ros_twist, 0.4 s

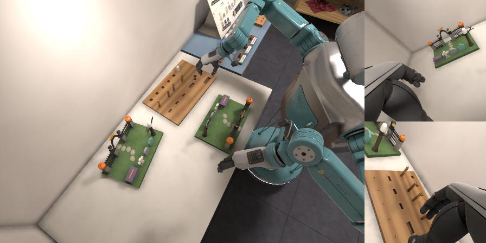R 561 -253 186, 1 0 -100, 98 -19 1, 44, tips 15 17 125, 21 76 126, 4 76 125. L 547 256 323, 0 0 -100, -100 0 0, 96, tips 15 12 123, 21 -106 124, 4 -106 125. Base. Camera 729 392 941, -2 -45 -89, -100 9 -2

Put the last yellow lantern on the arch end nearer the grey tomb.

right_twist: {linear: {x: 0.069, y: -0.168, z: -0.104}, angular: {x: -0.01, y: 0.01, z: -0.21}}
right_gripper: {position: 0.044}
right_thumb: {thumb_x: 0.000, thumb_y: 0.000, thumb_z: 0.000}
right_index: {index_x: 0.000, index_y: 0.000, index_z: 0.000}
right_middle: {middle_x: 0.000, middle_y: 0.000, middle_z: 0.000}
left_twist: {linear: {x: 0.000, y: 0.000, z: 0.000}, angular: {x: 0.00, y: 0.00, z: 0.00}}
left_gripper: {position: 0.096}
left_thumb: {thumb_x: 0.000, thumb_y: 0.000, thumb_z: 0.000}
left_index: {index_x: 0.000, index_y: 0.000, index_z: 0.000}
left_middle: {middle_x: 0.000, middle_y: 0.000, middle_z: 0.000}
cmd_vel: {linear: {x: 0.000, y: 0.000}, angular: {z: 0.000}}
